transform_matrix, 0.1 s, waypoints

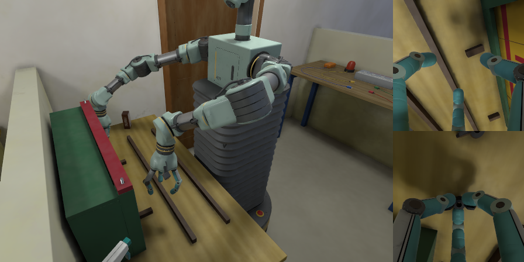R 606 -398 30, 8 -3 -100, -95 31 -9, 13, tips 0 -13 145, 13 7 146, -13 7 146. L 526 204 148, 19 4 -98, 97 16 19, 69, tips 0 42 146, 37 -21 146, -37 -21 147. Base. Camera 729 764 764, -44 -71 -55, -85 53 0
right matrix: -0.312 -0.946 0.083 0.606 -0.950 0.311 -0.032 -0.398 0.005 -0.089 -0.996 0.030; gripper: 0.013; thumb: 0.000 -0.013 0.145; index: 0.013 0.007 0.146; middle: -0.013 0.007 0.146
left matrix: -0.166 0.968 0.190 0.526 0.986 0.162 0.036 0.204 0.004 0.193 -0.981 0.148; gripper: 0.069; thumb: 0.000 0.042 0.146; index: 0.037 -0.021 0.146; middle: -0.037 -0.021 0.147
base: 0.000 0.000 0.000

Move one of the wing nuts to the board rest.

right matrix: -0.312 -0.947 0.080 0.570 -0.950 0.310 -0.032 -0.381 0.005 -0.086 -0.996 0.064; gripper: 0.000; thumb: 0.000 -0.008 0.143; index: 0.003 0.002 0.141; middle: -0.003 0.002 0.141
left matrix: -0.151 0.967 0.206 0.544 0.989 0.147 0.033 0.198 0.001 0.208 -0.978 0.101; thumb: 0.000 0.043 0.147; middle: -0.038 -0.021 0.147
